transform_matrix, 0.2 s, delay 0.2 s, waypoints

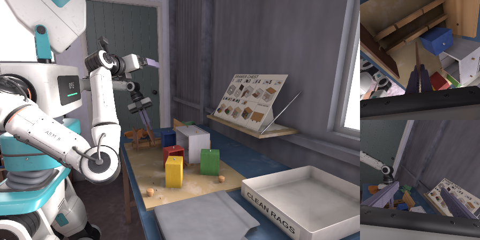R 400 78 460, 45 89 -7, 86 -42 28, 128. L 420 326 145, 32 -34 -88, 93 -8 36, 5. Base. Camera 423 -807 448, 15 96 -22, 99 -15 0
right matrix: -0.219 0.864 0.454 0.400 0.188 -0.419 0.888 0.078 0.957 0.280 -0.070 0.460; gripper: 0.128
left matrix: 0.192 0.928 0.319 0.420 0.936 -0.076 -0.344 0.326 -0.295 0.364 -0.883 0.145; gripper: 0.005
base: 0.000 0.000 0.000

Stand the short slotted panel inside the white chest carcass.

right matrix: -0.219 0.864 0.454 0.400 0.188 -0.419 0.888 0.079 0.957 0.280 -0.070 0.460
left matrix: 0.473 0.709 0.523 0.430 0.877 -0.434 -0.205 0.228 0.082 0.556 -0.827 0.144; gripper: 0.000
